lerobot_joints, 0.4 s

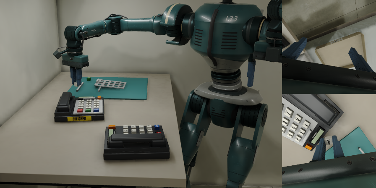R joints 61 82 -63 94 -94 89 7, 403 -495 103, -1 0 -100, 8 -100 0, 19. L joints 123 66 -109 112 106 -96 45, 397 309 238, 0 0 -100, 0 100 0, 110. Torso joints 413. Base. Camera 1300 541 497, -75 -58 -32, -61 79 1
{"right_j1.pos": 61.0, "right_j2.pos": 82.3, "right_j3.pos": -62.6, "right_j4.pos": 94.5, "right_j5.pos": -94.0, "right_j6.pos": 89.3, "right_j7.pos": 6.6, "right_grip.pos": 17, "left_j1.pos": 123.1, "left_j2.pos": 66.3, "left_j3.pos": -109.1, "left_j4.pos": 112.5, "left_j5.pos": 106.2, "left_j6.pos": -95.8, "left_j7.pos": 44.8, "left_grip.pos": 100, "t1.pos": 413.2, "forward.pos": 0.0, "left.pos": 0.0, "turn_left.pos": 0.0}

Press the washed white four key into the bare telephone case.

{"right_j1.pos": 69.0, "right_j2.pos": 69.0, "right_j3.pos": -68.8, "right_j4.pos": 100.1, "right_j5.pos": -96.9, "right_j6.pos": 93.0, "right_j7.pos": -11.0, "right_grip.pos": 0, "left_j1.pos": 123.0, "left_j2.pos": 66.4, "left_j3.pos": -109.1, "left_j4.pos": 112.5, "left_j5.pos": 106.2, "left_j6.pos": -95.7, "left_j7.pos": 44.8, "left_grip.pos": 100, "t1.pos": 413.6, "forward.pos": -0.1, "left.pos": -0.1, "turn_left.pos": 0.0}
